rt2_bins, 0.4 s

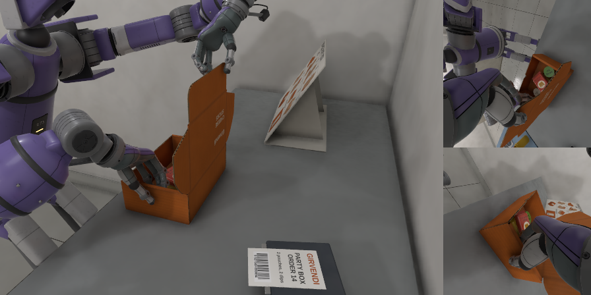R 459 -114 907, 47 0 -88, -11 99 -6, 9, tips 15 34 125, 21 58 126, 4 57 126, -12 55 122. L 536 91 1135, 29 -67 -68, 92 0 39, 24, tips 16 -25 125, 21 -64 126, 4 -64 125, -13 -66 121. Base. Camera 794 -613 1336, -29 83 -47, 94 34 0

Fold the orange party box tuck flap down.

0 128 128 128 128 128 128 255 129 141 122 127 120 124 128 125 126 128 125 127 128 128 128 128 128 128 234 128 124 128 128 135 128 128 133 128 128 133 128 128 128 128
